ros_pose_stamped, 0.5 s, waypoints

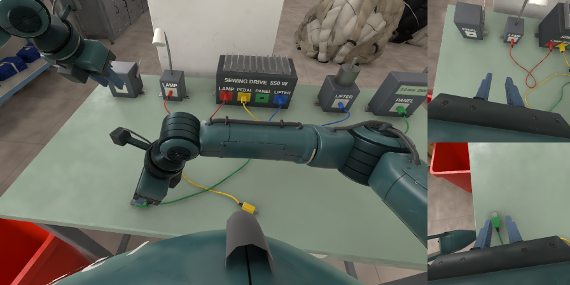R 311 193 864, -3 51 -86, 100 7 0, 30. L 500 298 1011, 51 -7 -86, -13 -99 0, 30. Base. Head 7 48. Camera 107 10 1274, 66 8 -74, 12 -99 0
right_pose: {position: {x: 0.3109, y: 0.1927, z: 0.8637}, orientation: {x: -0.658, y: -0.705, z: -0.181, w: 0.193}}
right_gripper: {position: 0.0298}
left_pose: {position: {x: 0.4999, y: 0.2979, z: 1.0107}, orientation: {x: 0.962, y: -0.064, z: 0.264, w: 0.020}}
left_gripper: {position: 0.0298}
base: {forward: 0.0000, left: 0.0000, turn_left: 0.000}
head: {pan: 0.122, tilt: 0.839}

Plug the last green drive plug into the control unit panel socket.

right_pose: {position: {x: 0.3016, y: 0.1930, z: 0.8442}, orientation: {x: -0.661, y: -0.713, z: -0.161, w: 0.171}}
right_gripper: {position: 0.0327}
left_pose: {position: {x: 0.4999, y: 0.2979, z: 1.0108}, orientation: {x: 0.962, y: -0.064, z: 0.264, w: 0.020}}
